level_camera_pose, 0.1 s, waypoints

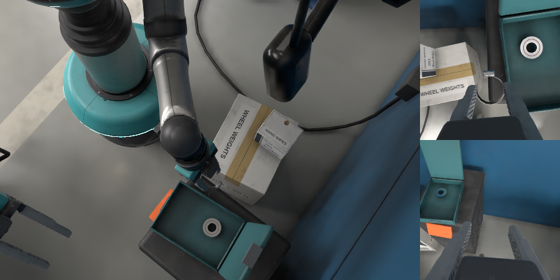R -278 739 -3, 62 68 -39, -53 -1 -85, 52. L -4 880 143, 21 97 -15, -56 -1 -83, 38. Camera 1473, 0 97 25, 100 0 0
R430685249562568461447499415052 L499720286521597485444499417038

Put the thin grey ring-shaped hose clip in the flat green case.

R430685249562569461447499415052 L490720276522596485444500417030
